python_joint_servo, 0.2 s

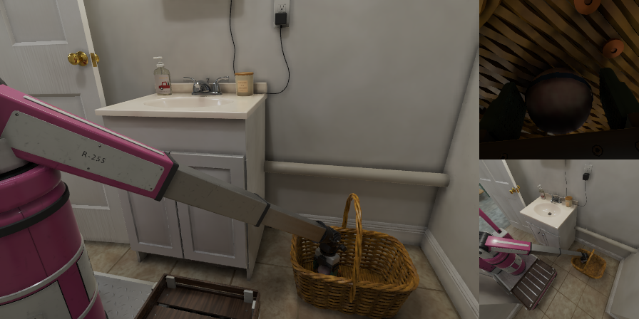R joints -43 55 332 340 -2 -61 -7, 655 660 41, -5 -9 -99, 78 -62 2, 78. Camera 528 -330 979, -23 90 -37, 97 24 -3
arm.servo_j([-0.751, 0.959, 0.332, 0.340, -0.036, -1.060, -0.129])
arm.gripper.move(0.078)

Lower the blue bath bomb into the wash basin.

arm.servo_j([-0.751, 0.959, 0.332, 0.340, -0.037, -1.060, -0.128])
arm.gripper.move(0.074)
